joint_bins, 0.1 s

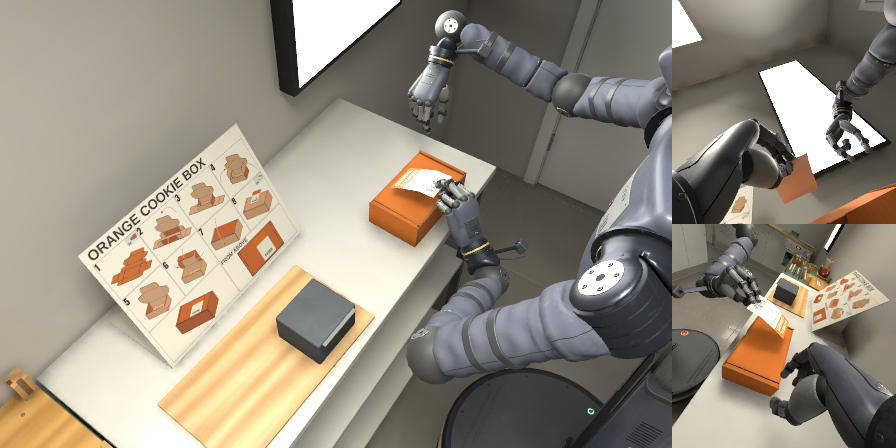R joints 46 33 -20 67 79 -104 -62, 552 -282 994, -21 4 -98, 18 98 0, 19, tips 15 23 124, 15 70 125, 6 43 75, -10 40 66, -21 39 59. L joints 40 13 -107 89 -91 -84 122, 443 -105 1000, 88 -46 -8, -7 3 -100, 0, tips 15 -42 123, 23 -53 124, 6 -53 124, -10 -42 56, -22 -42 51. Torso joints 793. Base. Camera 156 757 1962, 35 -53 -78, -85 -53 -2

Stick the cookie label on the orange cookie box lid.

128 128 128 128 128 128 128 50 128 128 128 128 128 128 128 128 128 128 128 128 128 128 128 127 121 129 116 128 129 133 0 128 128 128 128 128 128 128 128 128 128 128 128 128 128 128 128 128 128 128
